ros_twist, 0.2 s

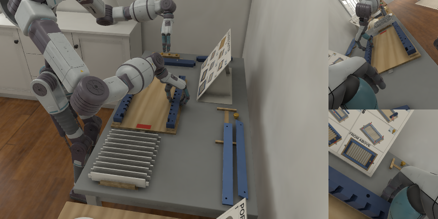R 611 -30 842, 0 2 -100, 100 0 0, 39, tips 21 28 153, 29 87 155, 6 87 155. L 475 436 927, -1 -1 -100, -22 98 -1, 64, tips 22 -16 153, 30 -100 155, 6 -101 154. Base. Camera 758 -1329 1736, -13 80 -59, 99 16 0

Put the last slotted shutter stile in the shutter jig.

right_twist: {linear: {x: -0.001, y: 0.000, z: 0.023}, angular: {x: 0.00, y: 0.00, z: 0.00}}
right_gripper: {position: 0.051}
right_thumb: {thumb_x: 0.005, thumb_y: -0.030, thumb_z: 0.001}
right_index: {index_x: 0.000, index_y: 0.029, index_z: -0.002}
right_middle: {middle_x: -0.001, middle_y: 0.033, middle_z: -0.002}
left_twist: {linear: {x: 0.199, y: 0.016, z: -0.109}, angular: {x: 0.01, y: -0.01, z: -0.53}}
left_gripper: {position: 0.065}
left_thumb: {thumb_x: 0.000, thumb_y: 0.000, thumb_z: 0.000}
left_index: {index_x: 0.000, index_y: 0.000, index_z: 0.000}
left_middle: {middle_x: 0.000, middle_y: 0.000, middle_z: 0.000}
cmd_vel: {linear: {x: 0.000, y: 0.000}, angular: {z: 0.00}}
